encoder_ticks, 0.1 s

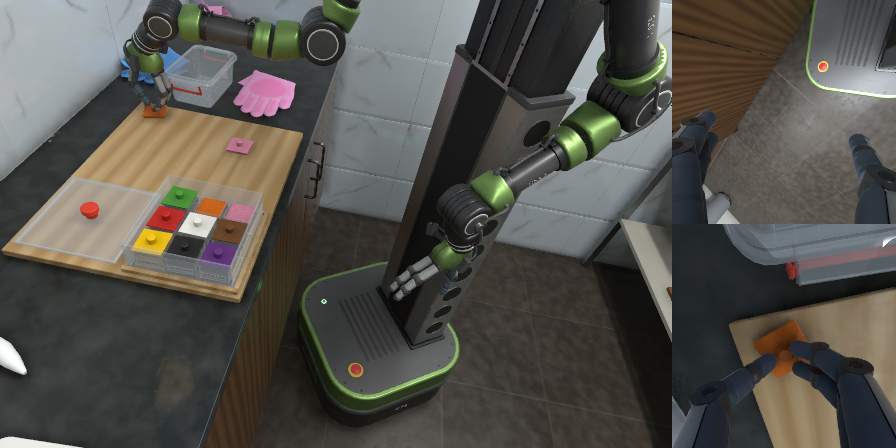R joints 22 13 83 -12 -58 -161, 570 -441 910, 0 0 -100, -78 62 0, 14, tips 0 -16 146, 12 15 147, -12 15 147. L joints 2 -50 111 -1 -80 -2, 122 222 787, 38 0 -93, -93 0 -38, 126, tips 0 75 145, 12 -74 147, -12 -74 147. Torso joints 745. Base. Camera 597 633 1537, -35 -61 -71, -91 39 12
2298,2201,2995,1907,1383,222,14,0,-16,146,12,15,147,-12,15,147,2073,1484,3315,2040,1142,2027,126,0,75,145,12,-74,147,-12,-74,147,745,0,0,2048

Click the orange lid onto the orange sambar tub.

2298,2201,2975,1904,1404,227,5,0,-11,146,12,9,147,-12,9,147,2073,1484,3315,2040,1142,2027,126,0,75,145,12,-74,147,-12,-74,147,746,0,0,2048
